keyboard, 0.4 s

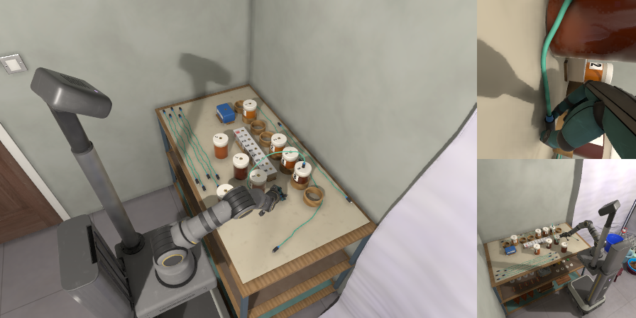R 216 1168 855, 68 71 18, -21 -6 98, 9, tips 11 23 104, 13 53 105, 6 37 62. Base. Camera 1187, 0 73 68, 100 0 0

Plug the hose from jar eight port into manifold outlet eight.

> x9 thumb 0 4 0 index 0 -5 0
